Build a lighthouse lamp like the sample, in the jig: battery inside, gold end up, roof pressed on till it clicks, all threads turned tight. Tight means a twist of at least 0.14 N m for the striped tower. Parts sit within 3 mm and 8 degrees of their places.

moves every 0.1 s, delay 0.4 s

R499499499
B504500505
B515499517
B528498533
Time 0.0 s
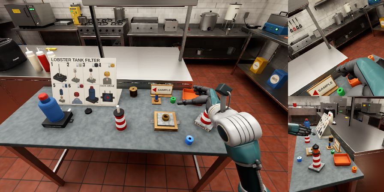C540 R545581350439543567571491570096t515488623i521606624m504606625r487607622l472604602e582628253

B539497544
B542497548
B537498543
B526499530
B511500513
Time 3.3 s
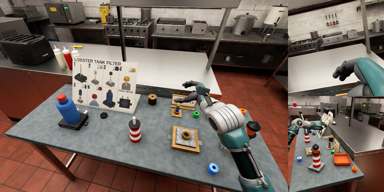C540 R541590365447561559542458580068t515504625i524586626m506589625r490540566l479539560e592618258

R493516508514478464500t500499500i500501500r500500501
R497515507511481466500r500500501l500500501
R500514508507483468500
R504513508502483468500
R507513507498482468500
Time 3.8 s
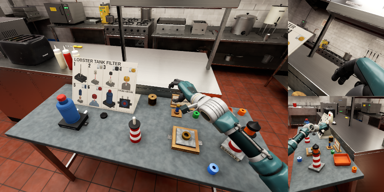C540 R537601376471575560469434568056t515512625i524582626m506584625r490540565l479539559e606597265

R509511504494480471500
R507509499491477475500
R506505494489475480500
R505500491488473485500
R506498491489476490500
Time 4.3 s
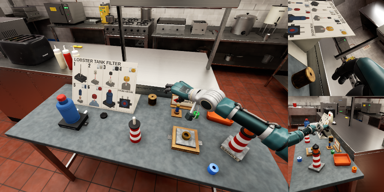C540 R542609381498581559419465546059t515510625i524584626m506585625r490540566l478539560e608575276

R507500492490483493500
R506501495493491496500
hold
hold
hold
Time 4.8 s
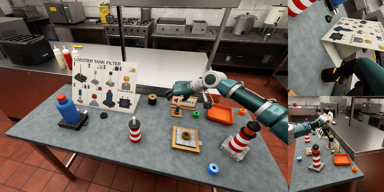C540 R546611377501591542400497510059t515510625i524584626m506585625r490540566l478539560e603571285

hold
hold
R498499498
hold
R499499498
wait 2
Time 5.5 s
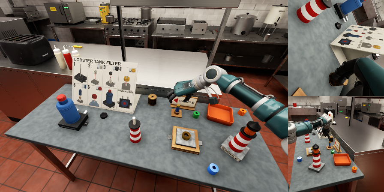C540 R547611376502593537400500505059t515510625i524584626m506585625r490540566l478539560e602571286

R502507500t500503500i500497500m500497500
R506515501t500509500i500491500m500491500
R508521502t500512500i500488500m500488500
R507523503t500506500i500493500m500493500
R505523504t501512498i499494499m500494499r500500499l501500499
R502520505t499500500i500497500m500498500r500500501l501500500
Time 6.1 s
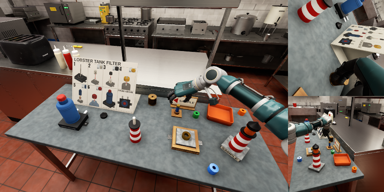C540 R549614377502593537400500505052t515513625i524580626m506581625r490540566l478539560e602572285

R500517506t500503500i500497500m500498500r500500501
R499514505t501517496i499490498m500490497r500500498l500501498
R499509503t500501500i500501500m500499500r500500499l500501500
Rl500500501
R499500500i501505501r500500501
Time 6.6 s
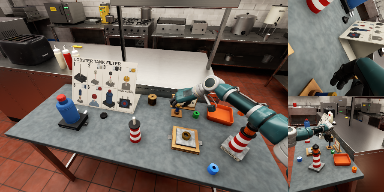C540 R551626379502593537400500505033t515523624i524570625m506571625r490540566l479539560e599577286

hold
Rt500498500
hold
hold
Rt500500501i500499500
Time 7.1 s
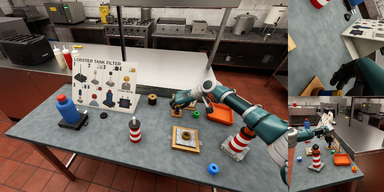C540 R551629381502593537400500505031t515524624i524570625m506570625r490540566l479539560e598579287

Rt500506500i500494500m500494500
Rt500512500i500488500m500489500
Rt500512500i500489500m500488500
Rt500505499i499498499m500499499l500500499
Rt501510497i499496498m500497498r500500497l500500498
Rt502517494i498493497m500494497l501500497
R499493499m500493497r500500497
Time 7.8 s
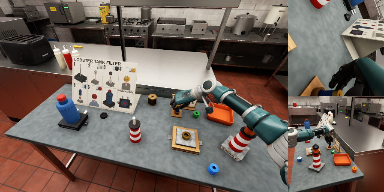C540 R551628381502593537400500505013t515532625i524560626m506561625r490540566l479539560e598579287

R499484498i498491497m500493497r500500497l501501497
R499472495500501500500t501514495r500500497
R499465489500503500500r500500497l500500498e511483494
R500465476500504500500r500500497l500500498
R501472460500505500500
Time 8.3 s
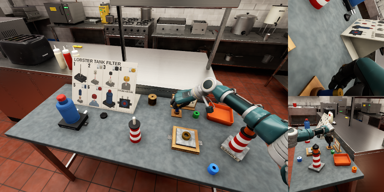C540 R551626380502593538400500505010t515535624i523561625m506560624r490540562l479539556e599577287

R501481448499506500500r500501498l500501498
R500488444499506501500
R500493444499506501500e526489457
R500497445499506500500r499501499l500501499
R500499452499505500500
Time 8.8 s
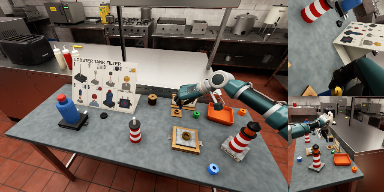C540 R552611365505593537401500513010t515535624i523561625m506559624r490540558l479540553e610570275

R500500461499503500500
R499499476500502500500m499495498r500501499
R499499489
hold
hold
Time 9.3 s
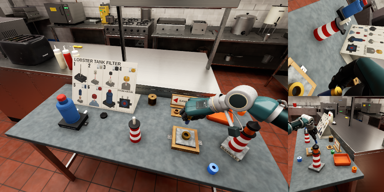C540 R552609341507593536402499522010t515535624i523561625m506559624r490541557l478541552e620565258

hold
R499500499499500501500
R499502500495500502500
R499505501491500503500
R499506502488500503500
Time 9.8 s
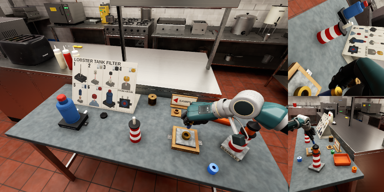C540 R553609337508593536403499523010t514536624i523561625m505559624r490542556l478542551e622564252

R500506501488500503500
R500505501488500503500
R500506500489500503500
R499504500493500502500
R499502500497500501500
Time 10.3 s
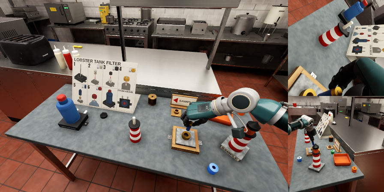C540 R553612337503598521403498524010t514536624i523561625m505559624r490542556l478542551e620566257

hold
R499499499
hold
hold
R499505499
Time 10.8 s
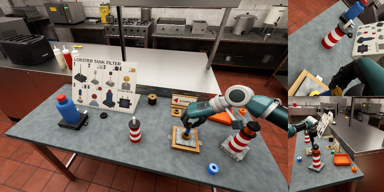C540 R553614337499600509403497524010t514536624i523561625m505559624r490542556l478542551e619567260

R499510498
R499511498i499490497m500496499r500501499l500500499
R498509499
R498508499
R499508499
R499509499
R499510499
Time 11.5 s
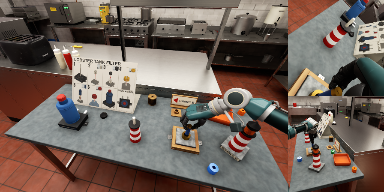C540 R553617337499600510403497524010t514536624i523561625m505559624r490542556l478542551e619568260

R499507499
R499503499e500497501
hold
hold
hold
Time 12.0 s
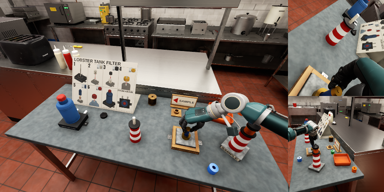C540 R553623337499600510403497524009t514536623i524561625m505559625r490543555l478542551e618570260

Rt501507498i499495498m500498499
R499500499500501500500t501500500i500499500m500499500
Rt500499500i500501500m500501500
R499498499500502500500t500499500i500502500m500502500
R499491499t500499500i500503500m500503500
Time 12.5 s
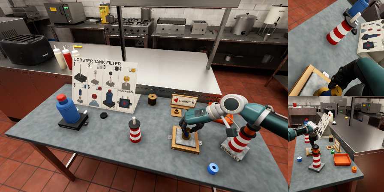C540 R553623337499600510403497524009t514536623i524561625m505560625r490543555l478542551e618569260

R499482499500500500500t500498500i500503500m500503500
R498472499t501491500i500508500m500508500r500498504l501499503
R496466499499499499500t501485500i499512500m500514500r500499503l500499503
R487460500499497499500t501481501i499516500m501517501r500498507l501498506
R476458501498497500500t501481501i500517500m501518501r500499504l500499503
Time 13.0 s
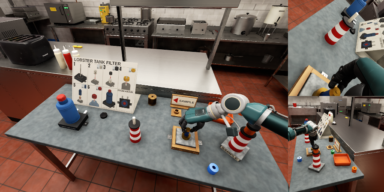C540 R553620337499600510404497526015t514533624i524564625m505563625r490543555l478542551e619568260

R466460501498497500500t500486500i500512500
R461465501498497499500r500500502l500500502
R456471501498496499500r500499503e483490531
R453478501498496500500r500500502e479491533
R450487501498497500500r500500502l501500502e475494534
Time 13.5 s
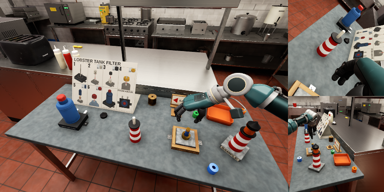C540 R544599338499600507403497522063t515508625i524586626m506586626r490540562l478539556e616564267

R448495501498497500500e472497534
R447501501498497500500e472499531
R448506501499497500500
R450509501499497500500
R454511501499497500500
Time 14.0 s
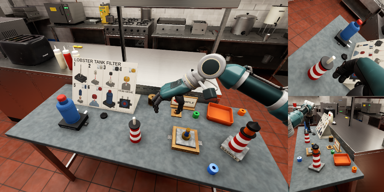C540 R519590339500600503401499516068t514505624i524588626m506588626r490540566l479539559e603561286

R465510500499498500500
R477507500499499500500
R488504499
hold
hold
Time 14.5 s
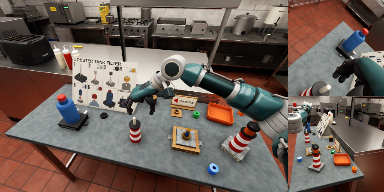C540 R495595340501600500401500511068t514505624i524588626m506588626r490540566l479539559e588562299

hold
R498507500
R497514501e501505499
R497522501e500510499
R497525500e500511499
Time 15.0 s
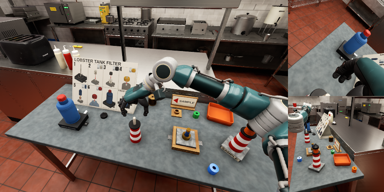C540 R492596340500600500401500510068t514505624i524588626m506588626r490540566l479539559e585563301

R498524499
R498518499501500501500
R499510499
R499504499
hold
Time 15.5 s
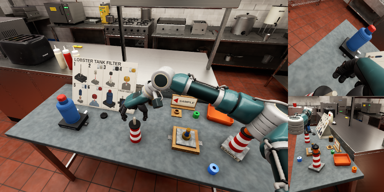C540 R491606341500600500401500510068t514505624i524588626m506588626r490540566l479539559e585566301

R499500499
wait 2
R500507499t501506500i500495500m500494500
R500515500t501512500i500489500m500489500
R500520500t500512500i500489500m500488500
R499518499t500511500i500488500m500487500
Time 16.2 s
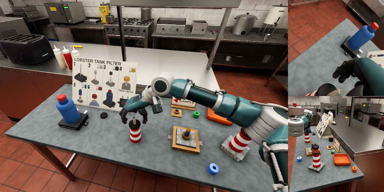C540 R491609341499600500401499510068t514505624i524588626m506588626r490540566l479539559e585569300

R499513499t500499500i500498500m500499499
R499507499t501505499i499499499m500499498r500500499l500500499
Rt501517497i499493498m500493497r500500497l500500497
Rt501523495i499488498m500488497
Rt501519496r500500497l501500497
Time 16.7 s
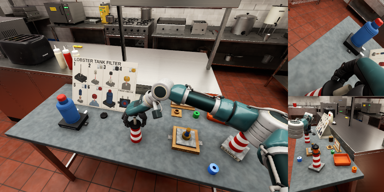C540 R492617341500600500401500510042t515517624i524575626m506573626r490540566l479539559e585573299

Rt501519496i499489499m499489498r500500497
R499500499t501516497i499491499m499491498l501501498
R499499499t501513498i499493499m500493499r500500497l500500498
R499491499500498500500l500500498
R500481499500496500500t501514497m500493498r500501497l500500498
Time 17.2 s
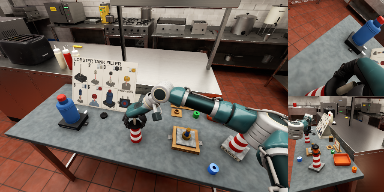C540 R492619341500600500401500510037t515521624i524573625m507572625r490540562l479539556e585573299

R507470499500492500500t501515497l500501498
R515463498500489500500t501514497e505482500
R525460499500486500500t501515497r499501499l500501499
R532461498500485500500t501517496i499492498m500492497l500501499
R538466498500485500500t501520496i499490498m500490497r500501499
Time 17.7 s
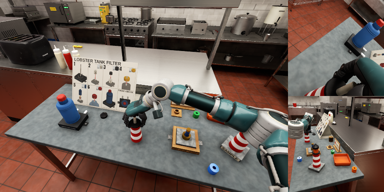C540 R492613341499600500400499506037t515520624i523573626m506572625r490541558l479540553e586571299

R541470498500485500500r500501499
R545477498499485499500
R547482497499485499500r500501499e514493489
R549489497500485500500e514494489
R550495497500485500500e514497488
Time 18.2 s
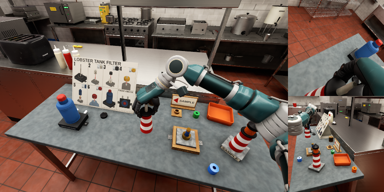C540 R508594340499600500402499481037t515521624i523573625m506572625r490542556l478541551e592563296

R549499498499485499500e510500491
R546500498499486499500e509500491
R538500498500489499500e507500493
R528500498500492499500e505499495
R514500498500495499500
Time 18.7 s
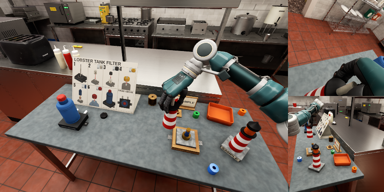C540 R531587339498600500410498457037t515521624i523573625m506572625r490543556l478542551e598561291

R505500499
hold
hold
hold
R502507497500500501500
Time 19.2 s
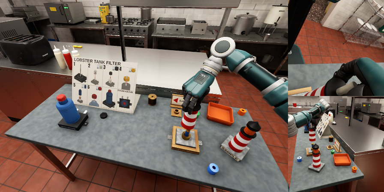C540 R549587338499600499419498441037t515521624i523573625m506572625r490543556l478542551e602561287

R505516495
R505523495500500501500
R503526497
R500526498
R499523499
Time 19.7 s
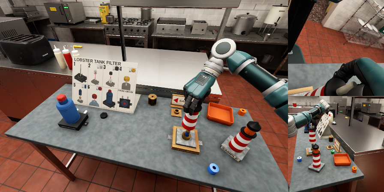C540 R551591337498600499419498441037t515521624i523573625m506572625r490543556l478542551e603563286

R498517499
R499511499
R499508498e501502498
R499508499e501501498
R499509499t502520495m499489496e500501500
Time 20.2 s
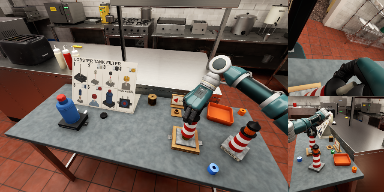C540 R552603337498600499419497441037t515521624i523573625m506572625r490543556l478542551e604568284

R499510499500500501500
R499506499
R498502499
hold
hold
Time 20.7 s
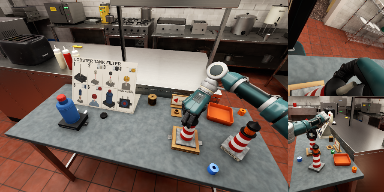C540 R552609337497600499419497441037t516521624i523573626m506572625r490543556l478542551e604569283

R499501499500514500500t501518496m500491497
R499501498500529499500
R499501498500542499500t500516497i499491498m500492498
R499501498500550500500i499492498e526494461
R499501498500554500500t501515497
R498501499500554500500
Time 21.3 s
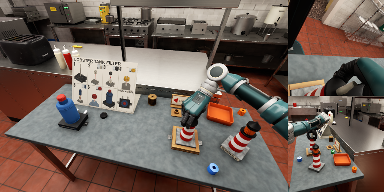C540 R552609337497600499412497452037t516521624i523573625m506572625r490543556l478542551e608570279

R498501499500550500500
R498501499500547500500i500493499
R498501499500544500500t502515497m500493498
R498501498500543500500
R498501498500543500500
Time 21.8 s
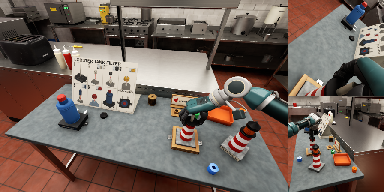C540 R552610337499600502408498539037t515520624i523572625m506572625r490543556l478542551e619566260

R498501498500545500500
R499501499500547500500
R499502499500549499500
R499502499499552499500
R499502500499555500500
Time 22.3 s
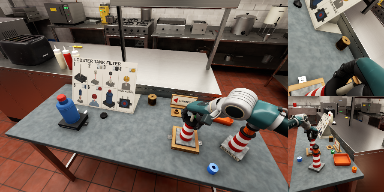C540 R552610337500600502457498590037t515520624i524572625m506572625r490543556l478542551e620565256

R499502500499556499500e467511549
R499502499499551499500e469498543
R498502499499543499500e475477535
R499502499499529499500e484470523
R499502499499513499500
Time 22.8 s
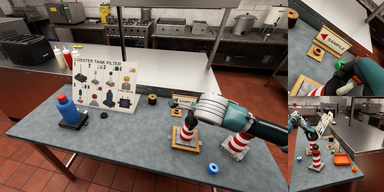C540 R552610337501600502553498585037t515520624i524572625m506572625r490543556l478542551e608572278

hold
hold
Rt502511498i499495499m500495498e500496500
R499502499500499500500t500503500i500499500m500498500
Rt500499500i500501500m500501500
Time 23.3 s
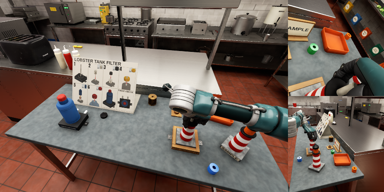C540 R552609337503600500589497546037t515520624i524572625m506572625r490543556l478542551e601563288

R499502499500496500500t500499500i500501500m500501500
R499502499500485500500t500498500i500502500m500502500
R499500498500473500500t500498500i500503500m500503500e518493480
R499499498500460500500t500494500i500507500m500507500r500499502l500499501
R499499498500451501500t500496500r500499504l500499503
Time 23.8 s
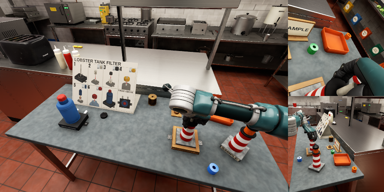C540 R552610337503600501588497547040t515518624i524573625m506573625r490543556l478542551e602562288

R500499498500447501500r500497504l500499503
R499498499501447501500r500499505l501499505e527496451
R498498500501449501500
R499498500500453501500r500500502l500500503
R499499500500456501500r500500502l500500502
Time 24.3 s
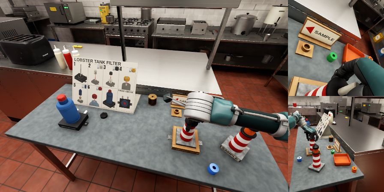C540 R552611337502600500541499591052t515513624i524580625m506580625r490542559l478540553e615560270

R499499500500458502500r500500502l500500502
R499499500500460502500r500500502
R500499500500460501500r500500502
R499499500501459500500
R499499500501456500500l501499501e493502519
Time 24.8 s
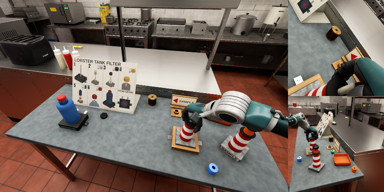C540 R552611337501600501456500590053t515513624i524581625m506581625r490540563l478540558e621559257

R499500499500452500500
R499499499500448501500
R498500499500446501500
R498499499500448500500e475502540
R499500499500455499500
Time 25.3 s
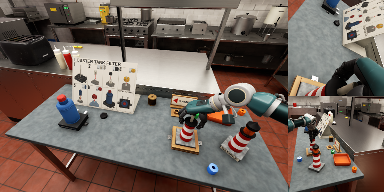C540 R552610337500600501406500534053t515513624i524581625m506581625r490540566l479539560e617560265

R499499499500467499500
R500500498500483500500
hold
hold
R499499500500500499500
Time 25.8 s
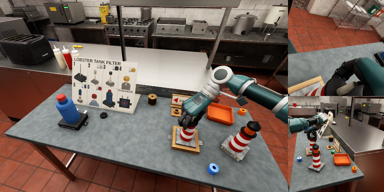C540 R552610337499600500411499454053t515513624i524581625m506581625r490540566l479539560e608561280

R498499500
hold
Rt500505500i500495500m500496500
R500500499500501500500t500510500i500490500m500491500
R499500500500502500500t500512500i500488500m500489500
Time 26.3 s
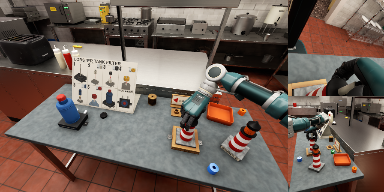C540 R552610337500600500419499441053t515513624i524581625m506581625r490540566l479539560e605561283

Rt500501500i500499500m501500500
R499499500501501500500t501504499i499498499m500500499r500500499l500500499
R500500500501502500500t501511498i499496499m500497499r500500497l500500497
R499500499500507500500t501513498i499493499m500495499
R499499499500518499500i499492499m500495499r500500497l501500497
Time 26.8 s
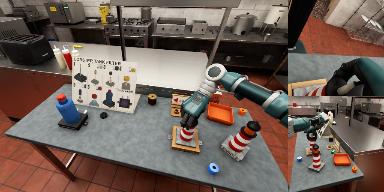C540 R552610337500600499418499442039t515520625i524574626m506573625r490540566l479539560e605562283

R499499498500531499500t501512498i499490499m500493499r500500497l501501497e518497476
R499500498500543499500t500509499i499492499m500494499
R499500498500550500500t501510498r500500497l500500498
R500500498500553500500t502513497i499492498l500500498
R499500498500552499500t502515497i499491498m500494498r499501497l500500498e518491464
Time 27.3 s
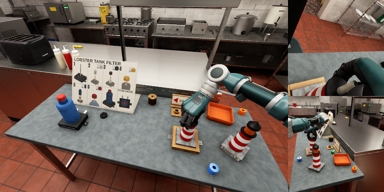C540 R552610337500600500409500459038t515522624i524575625m506574625r491540562l479539556e610561278

R499500498500547499500m499493498l500501498
R499500498500543500500
R499500498500541500500r500501499l500501499
R498500498500541499500
R498500498500541499500
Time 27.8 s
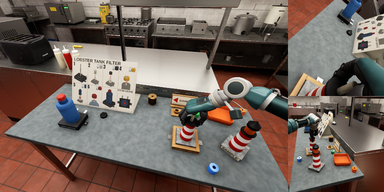C540 R552610337501600499408501538037t514521624i524574625m507573625r490540559l479540553e618559262

R498501498500543499500r500501499l500501499
R498501498499546499500
R498501498499549499500
R498501499499552499500
R498501499499553499500
